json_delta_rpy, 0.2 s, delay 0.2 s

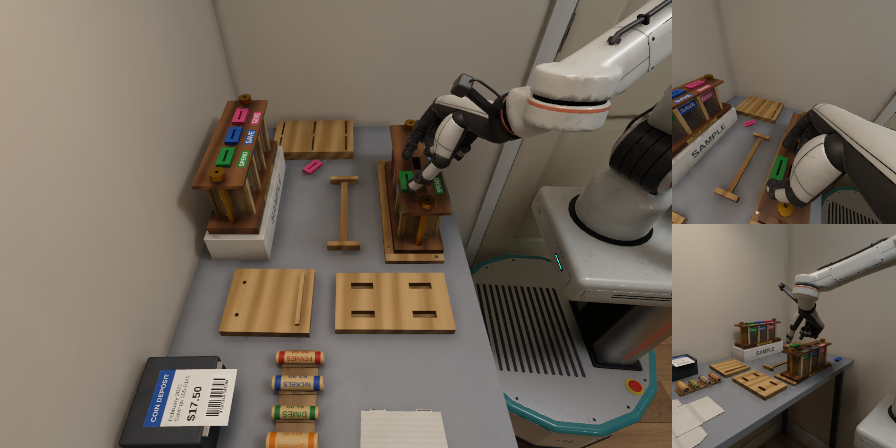R 534 84 179, 49 2 -87, 8 -100 2, 44, tips 21 22 176, 21 111 178, 9 62 105, -14 57 94, -30 55 84. Base. Camera 609 644 620, 9 -67 -73, -99 -10 -3

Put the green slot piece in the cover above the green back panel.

{"arm": {"grip": 0.71, "thumb": {"thumb_x": 0.9, "thumb_y": -15.0, "thumb_z": -2.8}, "index": {"index_x": 0.8, "index_y": 12.4, "index_z": -2.9}}}
